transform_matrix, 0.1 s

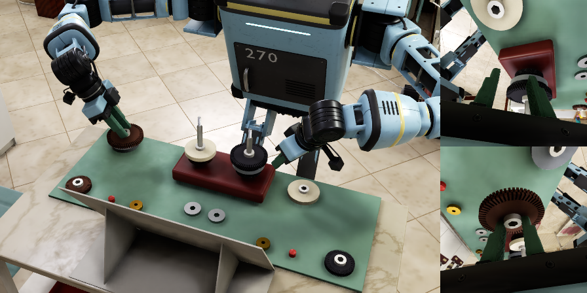R 454 -306 997, -14 47 -87, -96 -27 1, 25. L 407 107 986, -25 -44 -86, 86 -52 1, 40. Camera 1331 299 1819, -71 -28 -65, -36 93 0
right matrix: 0.235 -0.962 -0.142 0.454 -0.839 -0.274 0.470 -0.306 -0.491 0.008 -0.871 0.997; gripper: 0.025
left matrix: 0.450 0.857 -0.252 0.407 0.736 -0.515 -0.439 0.107 -0.506 0.013 -0.862 0.986; gripper: 0.040

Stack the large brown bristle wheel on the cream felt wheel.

right matrix: 0.272 -0.949 -0.160 0.445 -0.828 -0.315 0.463 -0.270 -0.490 0.007 -0.872 1.032; gripper: 0.000
left matrix: 0.374 0.904 -0.207 0.395 0.777 -0.427 -0.463 0.137 -0.506 0.013 -0.862 0.952
